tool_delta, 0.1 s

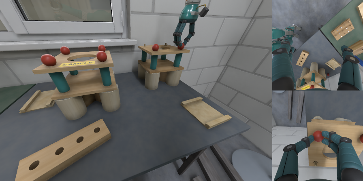R 241 63 532, 0 100 0, -92 0 -39, 19, tips 0 -17 143, 12 19 146, -12 18 146. L -462 12 -80, 0 100 0, -89 0 45, 126, tips 0 75 146, 12 -74 147, -12 -74 147. Base. Head -43 34. Camera 304, 0 56 83, 100 0 0

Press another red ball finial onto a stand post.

R500500500500501500486t500502499i500498500m500498500 L499500498500500500500t500500500i500501500m500500500 B500500500 E501500
